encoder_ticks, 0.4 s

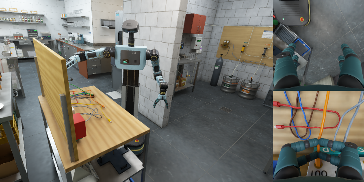R joints -16 80 4 81 83 -79 -51, 365 -583 953, -3 3 -100, 76 66 -1, 0, tips 19 -6 109, 19 7 109, -19 6 108, -19 -7 108. L joints -29 14 14 121 19 -95 -94, 272 338 835, 0 0 -100, 0 100 0, 112, tips 19 66 131, 19 -66 131, -19 -66 131, -19 66 131. Torso joints 812. Base. Camera 1600 129 1540, -92 -3 -39, -6 100 5
1870,2958,2094,2964,2996,1151,1462,0,19,-6,109,19,7,109,-19,6,108,-19,-7,108,1720,2209,2204,3430,2262,967,979,112,19,66,131,19,-66,131,-19,-66,131,-19,66,131,812,0,0,2048

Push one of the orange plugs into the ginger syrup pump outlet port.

1875,2958,2087,2974,2994,1149,1473,11,19,-20,110,19,19,109,-19,19,109,-19,-20,109,1719,2209,2206,3430,2263,968,978,112,19,66,131,19,-66,131,-19,-66,131,-19,66,131,812,0,0,2048
